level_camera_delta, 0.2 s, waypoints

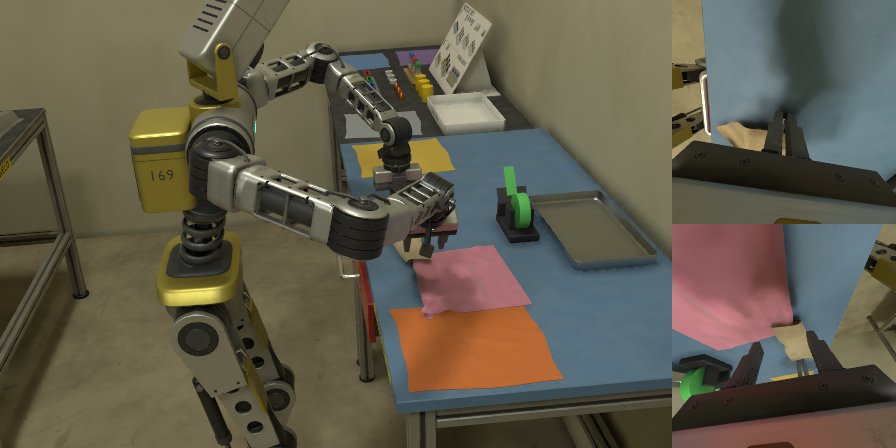R 140 763 1434, -4 82 57, -100 0 -7, 61. L 104 818 1699, 0 100 -5, 100 0 9, 6. Base. Camera 1713, -3 44 90, 100 6 0

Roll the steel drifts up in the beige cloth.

R500500500 L500500500500500500510 B500500500
